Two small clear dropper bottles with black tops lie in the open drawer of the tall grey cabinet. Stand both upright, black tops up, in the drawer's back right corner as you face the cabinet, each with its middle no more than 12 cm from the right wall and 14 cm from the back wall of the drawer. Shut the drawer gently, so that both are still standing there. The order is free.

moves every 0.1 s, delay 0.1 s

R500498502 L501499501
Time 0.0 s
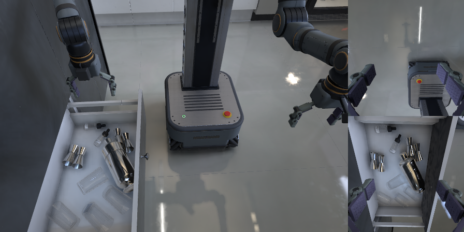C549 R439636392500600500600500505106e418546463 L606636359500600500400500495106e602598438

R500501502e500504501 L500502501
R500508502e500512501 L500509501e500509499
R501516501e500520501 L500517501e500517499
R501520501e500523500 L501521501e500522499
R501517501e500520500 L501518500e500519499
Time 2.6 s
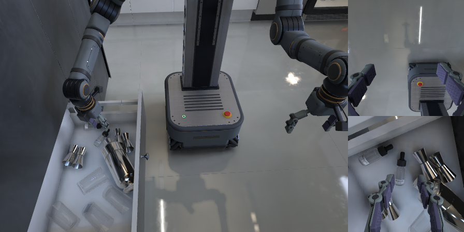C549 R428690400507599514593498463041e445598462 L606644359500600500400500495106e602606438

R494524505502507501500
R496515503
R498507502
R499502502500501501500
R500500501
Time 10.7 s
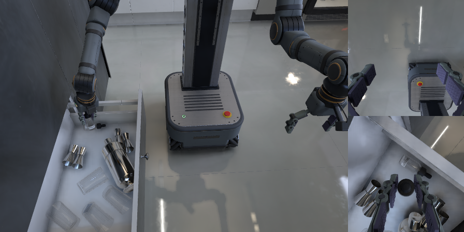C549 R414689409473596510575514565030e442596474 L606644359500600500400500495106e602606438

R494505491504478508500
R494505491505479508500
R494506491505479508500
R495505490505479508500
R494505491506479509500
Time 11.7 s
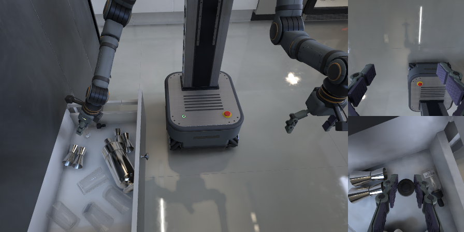C549 R408695401448585502520510597030e454605468 L606644359500600500400500495106e602606438

R495505492507483509500
R496506494507486508500
R497506494505488506500
R498508496504492504500
R499508498
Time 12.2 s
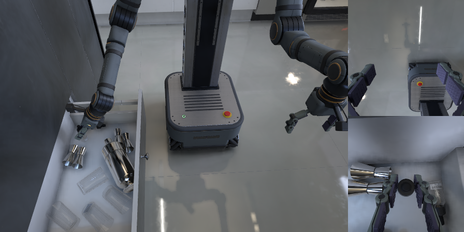C549 R406698398439579498498501600030e458607464 L606644359500600500400500495106e602606438

R500507500
hold
hold
hold
hold
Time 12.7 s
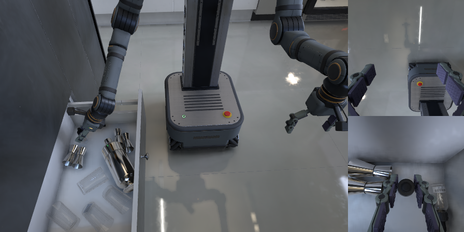C549 R405701397438579497495500600030e460608462 L606644359500600500400500495106e602606438

R501500500
R500501500500500501500
R500503500
R500503501500500501511
hold
hold
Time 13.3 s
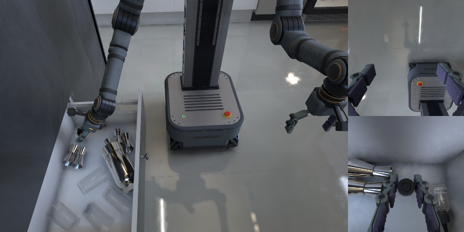C549 R405702398438578497495500600035e460608461 L606644359500600500400500495106e602606438

hold
hold
hold
R503494500501498500500
R506487501502496500500
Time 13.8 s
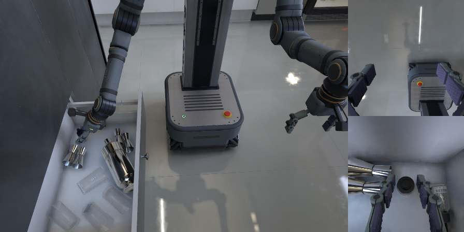C549 R406702397438578497495499600041e461608461 L606644359500600500400500495106e602606438

R511476501505493501500
R518467503508491500496
R525464508513490498500
R531468514516492495489
R532484521518498491500
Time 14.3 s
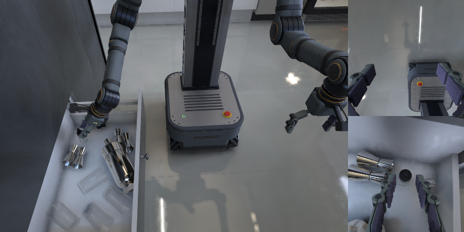C549 R413690399439580500483487598032e457607471 L606644359500600500400500495106e602606438

R531499526517503488493
R529510527517507487500
R526514526515508488495
R523513523513508489500
R518511519510507491500
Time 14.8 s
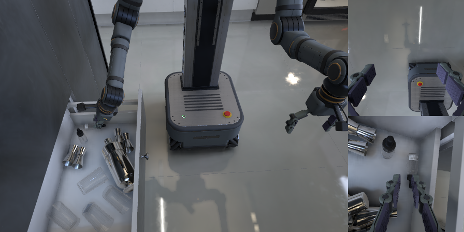C549 R425693409454586522486468594021e459608469 L606644359500600500400500495106e602606438

R514508514507505493500
R509505510505503495500
R505502506
hold
hold
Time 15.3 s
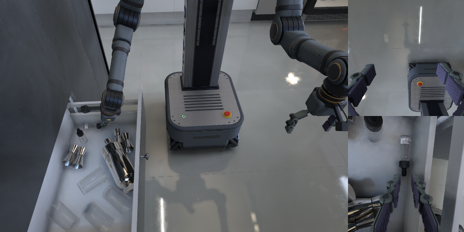C549 R429695413461587530488463592021e460608468 L606644359500600500400500495106e602606438

hold
R500500501500501499500
R499502501501502497500
R497505501501503495500
R496508501501504492500
R494512502501505490500
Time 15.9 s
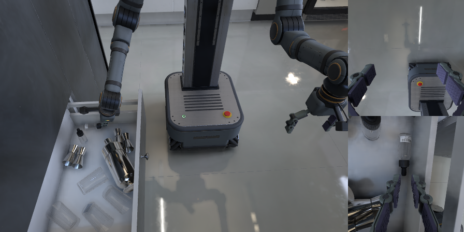C549 R428697413467589532489462592021e459608465 L606644359500600500400500495106e602606438

R493516503501505489500
R494519503501504492500
R496520504500503495500
R498517504
R499512503499500499493
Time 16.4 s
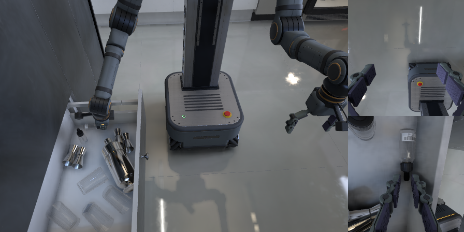C549 R426705415479591535490462592021e459607458 L606644359500600500400500495106e602606438

R499506503
hold
R500498501500501501500
R500497498500503501500
R501497493500505500500
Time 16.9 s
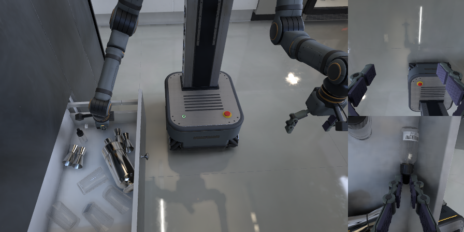C549 R426707415479591535491462592014e459607457 L606644359500600500400500495106e602606438

R501498489500506500500
R502499486500507500500
R502499485500507500500
R502498487500506500500
R501498490500505500507
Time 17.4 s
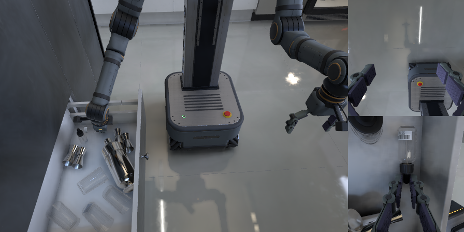C549 R426707410482591537499462593014e461605449 L606644359500600500400500495106e602606438

hold
hold
R501499500
R501497500
R501489500
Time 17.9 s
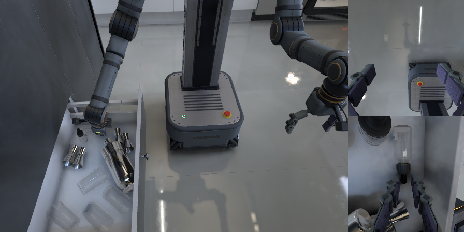C549 R426707408483591538501462593021e461605446 L606644359500600500400500495106e602606438

R500481501
R500479501
R500481501
R501480501
R500479501500503501500
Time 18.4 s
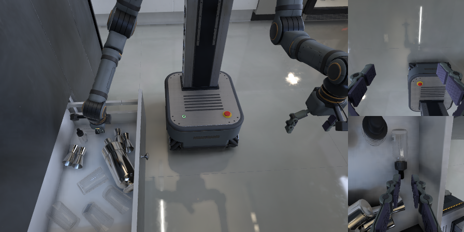C549 R426699408483591537501462593021e458605453 L606644359500600500400500495106e602606438

R500483501497515506500
R500490501494531512500
R500496501492546518500
R500498501490556522500
R500498500489560525500
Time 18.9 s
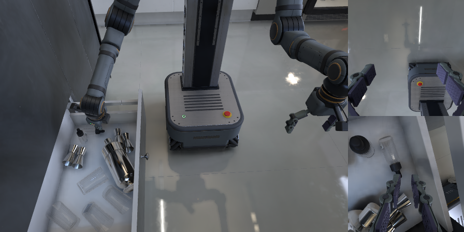C549 R426695408484591537548474584021e456605456 L606644359500600500400500495106e602606438

R500499501488562526500
R501499501488563526500
R501499501488563525500
R501499500488563525500
R500498500488563525500
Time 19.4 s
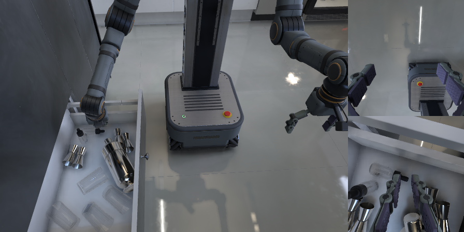C549 R426695408483591537598512513021e456605456 L606644359500600500400500495106e602606438

R500498500488563526500
R500498501488563526500
R500499501488563526500
R500499501488562525500
R501499500489558523500
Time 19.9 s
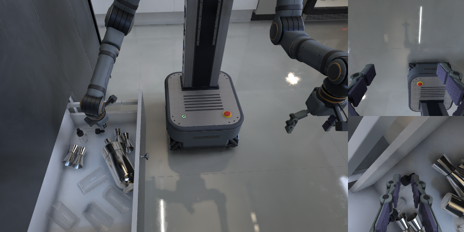C549 R426695408483591537560539430021e456605456 L606644359500600500400500495106e602606438

R500499500490551521500
R498499501491535518500
R495499502492518516506
R491500502492506516500
R489500502491501517511
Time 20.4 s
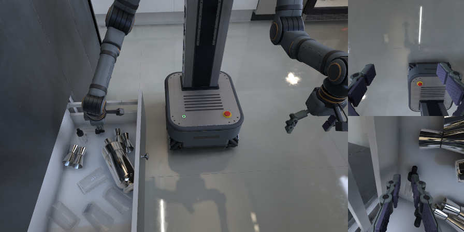C549 R424695409476591534510537408023e456605459 L606644359500600500400500495106e602606438

R488500502491500518500
R488500502490500518504
R488500502490500519500
R488500502489499518507
R489500502490499517500
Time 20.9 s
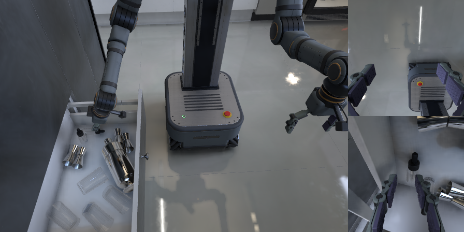C549 R419696409453585522501526403040e459607466 L606644359500600500400500495106e602606438

R490500502491499515500
R491499501492499513500
R493499502493499510500
R495499501495499508500
R497499501497500505500
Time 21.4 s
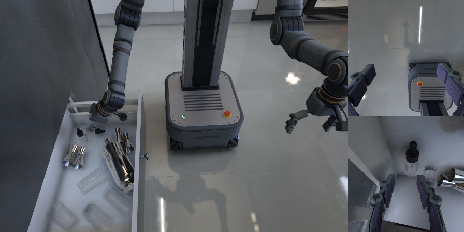C549 R415696410438577513499515401042e461609470 L606644359500600500400500495106e602606438

R498500501498500503500
hold
R500499501
hold
hold
R502502500500499500500
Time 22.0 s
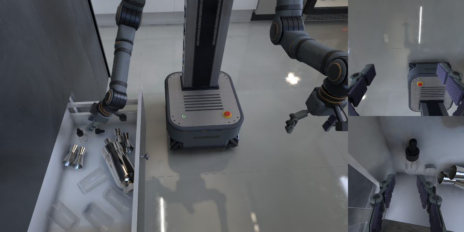C549 R415696410436576512498514401042e462609471 L606644359500600500400500495106e602606438

R503506499500498500500
R504514498500497500500
R505520497500496500500
R504523498
R503521499
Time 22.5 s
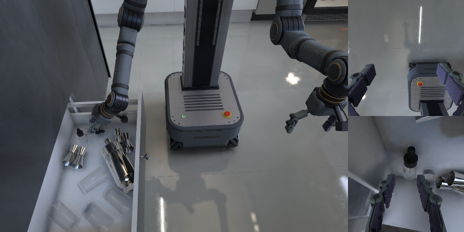C549 R416702409436576510502514401042e465610467 L606644359500600500400500495106e602606438

R501516500
R501511500
R501506500
hold
hold
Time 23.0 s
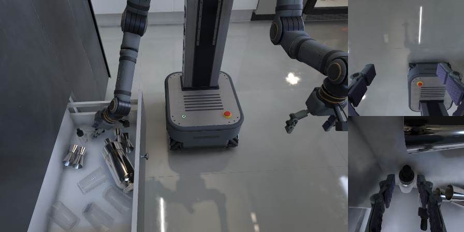C549 R416708409435576509502514401042e468611463 L606644359500600500400500495106e602606438

R500500500500499500485
hold
hold
R500500501500500500500
L500499501
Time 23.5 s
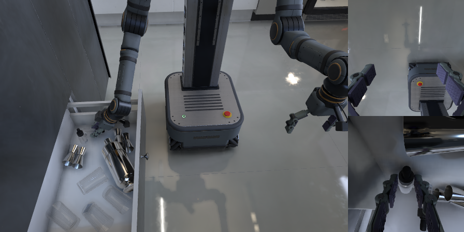C549 R417708408435576508503514401031e468611463 L606644359500600500400500495106e602606438

hold
R500499501500500500495
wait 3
R502494501
R504488501
R506478500503501500500
R507471500506502501500
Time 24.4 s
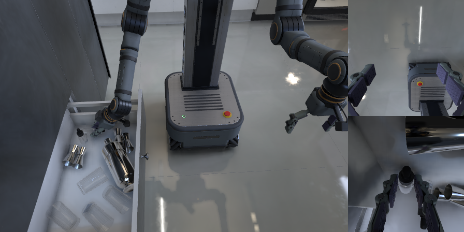C549 R417706409435576508503514401031e467611466 L606644359500600500400500495106e602606438

R504473501512504502500
R499480503516505503500
R495487503519506503500
R494491503520506503500
R495493503518505502500
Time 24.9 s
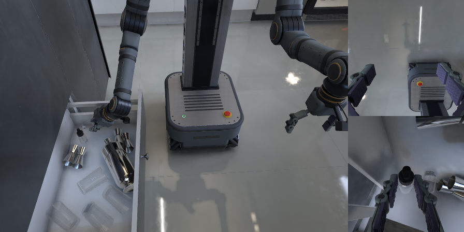C549 R417697409435571526497532405031e468610458 L606644359500600500400500495106e602606438

R496494503516502500500
R497496502519492495500
R498497501525481488500
R500498501533470482500
R500498500538463478500
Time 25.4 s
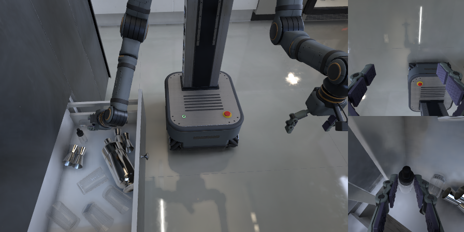C549 R416696410435565540509559420031e469609449 L606644359500600500400500495106e602606438

R501498501541460475500
R500498500542458474500
R500499501542458474500
R500499501542458474500
R500499501543458475500
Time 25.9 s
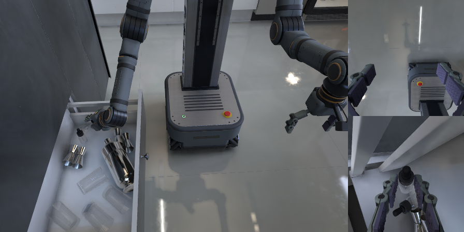C549 R416696410436565540565574485031e469609449 L606644359500600500400500495106e602606438

R501498500543458474500
R501498500543457474500
R501498501542458474500
R500499501539461476500
R500500501534466479500
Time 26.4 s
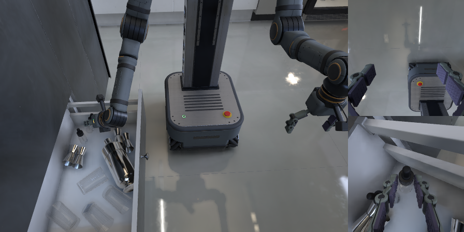C549 R416696410436565541571530564031e469609449 L606644359500600500400500495106e602606438

R500503500523477486500
R500506500
R501507500
R501506500
R501503501500499500500
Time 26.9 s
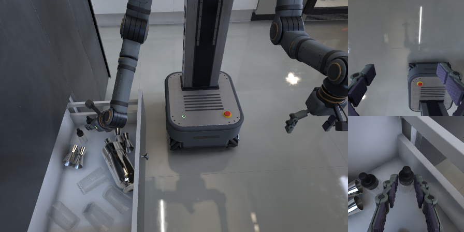C549 R416698410435564541554500584031e470608446 L606644359500600500400500495106e602606438

hold
hold
R500499501500500500500
hold
hold
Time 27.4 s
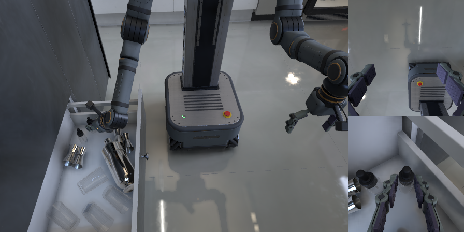C549 R416699410435565541553500585031e470608445 L606644359500600500400500495106e602606438

R501498500
R501499500
R501501500
R500503501
R500503501
R500503501500500499511
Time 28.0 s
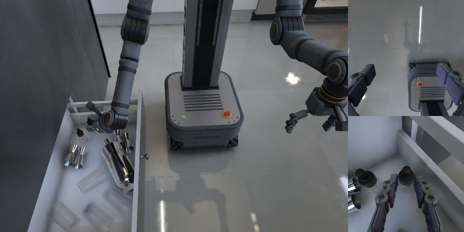C549 R416700410435564541553500585031e471608444 L606644359500600500400500495106e602606438

hold
hold
hold
hold
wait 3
R502493499501498500500
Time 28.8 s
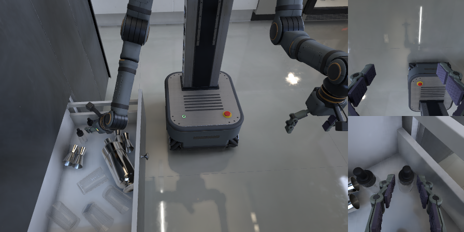C549 R416701410436565541553500585042e471607443 L606644359500600500400500495106e602606438

R504486498503497499500
R507473496506494497500
R510462495509491495500
R514450493511489493500
R519444491513487492500
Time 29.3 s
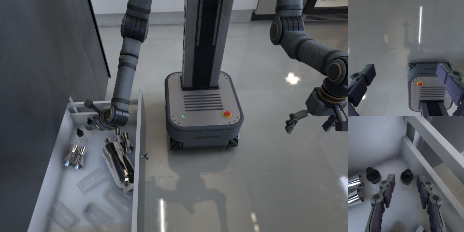C549 R419690408435565540545490589042e469610453 L606644359500600500400500495106e602606438

R526443485510486491500
R533449480506486490500
R542460474499487490500
R549472470494488490503
R554481467489490490500
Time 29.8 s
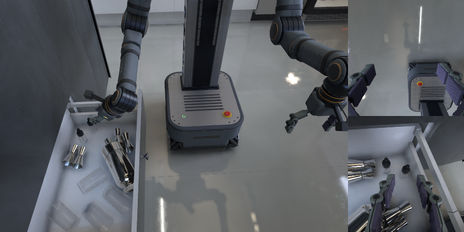C549 R433671399438572530524481595042e470611461 L606644359500600500400500495106e602606438

R557485465487491490509
R557486464485491490500
R557486463485491490500
R557487463484491490497
R557487463484491490500
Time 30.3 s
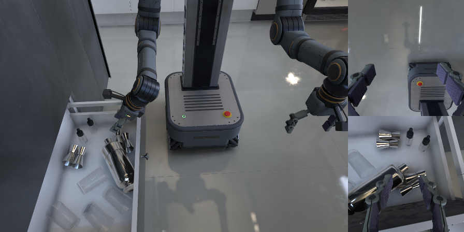C549 R456665383446584506509498600051e483614461 L606644359500600500400500495106e602606438

R557487464484491490500
R557488464484491489500
R554496464485491490500
R548508465486491490500
R532525471489493493500
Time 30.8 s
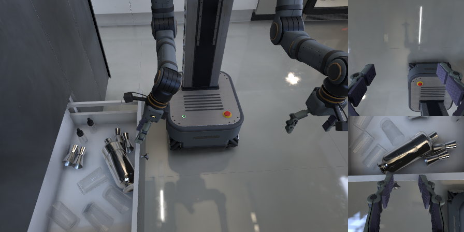C549 R479663368459589481498520598048e498614460 L606644359500600500400500495106e602606438

R515539479493496495503
R502544488
R495540494
R494530497
R495520499
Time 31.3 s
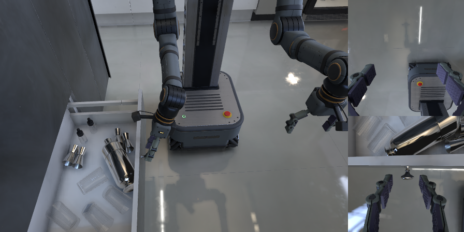C549 R482678362463590475495525597051e497614456 L606644359500600500400500495106e602606438

R497511500
hold
hold
R500500501500500500470
hold
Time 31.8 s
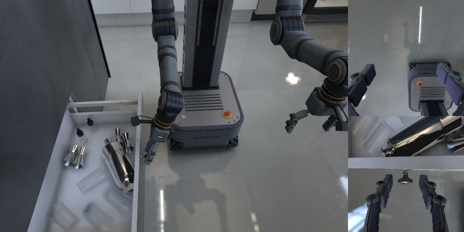C549 R481681361464590475495526597050e496614456 L606644359500600500400500495106e602606438

hold
R500499500
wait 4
R499499501500500500490
R498499501
R496499501
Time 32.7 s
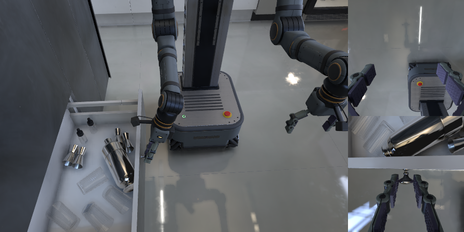C549 R481681361464590474495526597028e496614455 L606644359500600500400500495106e602606438

R494499501500500501500
R492499501
R490499501500500502500
R488499501500501502500
R486499500500501503500
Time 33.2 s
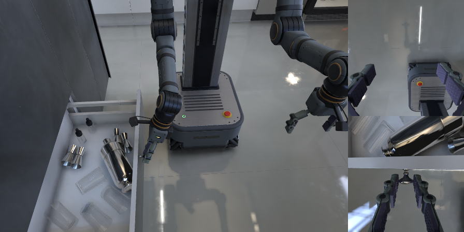C549 R479681361463589474495526597028e495614455 L606644359500600500400500495106e602606438

R484499500
R482499500500501503500
R479499500500501503500
R477499500499501504500
R476499500499501504500
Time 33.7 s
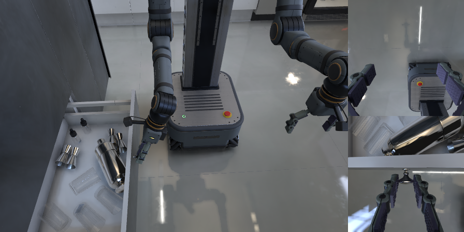C549 R472681361460588475496526597028e491614454 L606644359500600500400500495106e602606438

R474499500500501505500
R472499500500501505500
R470499500500501505500
R467499499500501505500
R466499499500501505500
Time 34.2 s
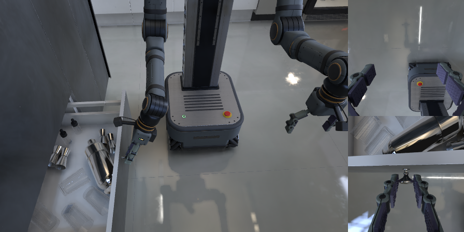C549 R462681360455586475496526597028e485613453 L606644359500600500400500495106e602606438

R464499499500501506500
R462499499499501506500
R460499499499501507500
R459499499499502507500
R459499499500502507500
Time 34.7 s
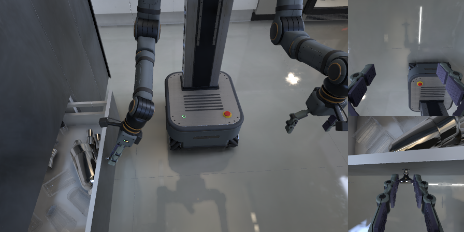C549 R447681359448582475495526596028e478612451 L606644359500600500400500495106e602606438

R460499499500502506500
R462499499500501506500
R464499499500501505500
R466499499500501505500
R468499500500501505500
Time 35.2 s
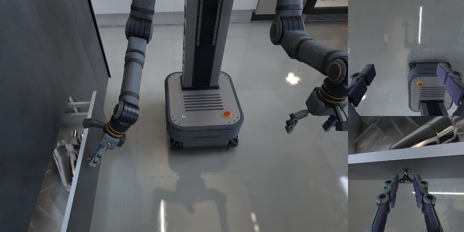C549 R431682358441578476496526596028e472609448 L606644359500600500400500495106e602606438

R470499500500501505500
R472499500500501505500
R474499500500501505500
R476499500500501504500
R478498500500501503500
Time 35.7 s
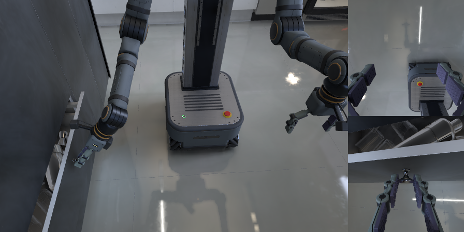C549 R420682358436574477495526596028e468607444 L606644359500600500400500495106e602606438

R480498500500501503500
R482498501500501503500
R484498501500501503500
R487498501
R489498501500500502500
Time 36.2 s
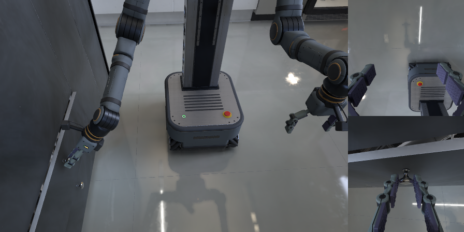C549 R412682357433571478496526597028e466605441 L606644359500600500400500495106e602606438

R493498501500500502500
R495498501
R498498502
R498498502500500501500
R498498501
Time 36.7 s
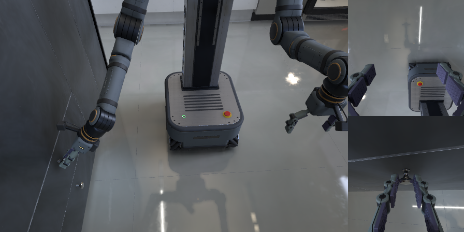C549 R409682357432570478496526597028e466604440 L606644359500600500400500495106e602606438

hold
hold
hold
hold
hold
